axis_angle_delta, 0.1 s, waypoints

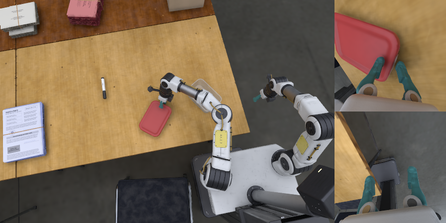R 411 -190 85, 0 0 -100, 0 -100 0, 72. L 501 347 30, -28 23 -93, 73 -59 -36, 26. Camera 93 380 1264, 28 -4 -96, -19 -98 -2

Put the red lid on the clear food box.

right position: 0.0 0.0 0.0; rotation: 0.07 -1.00 0.00 0.1
left position: -0.1 0.0 0.0; rotation: 0.46 -0.75 -0.47 0.1; gripper: 0.9
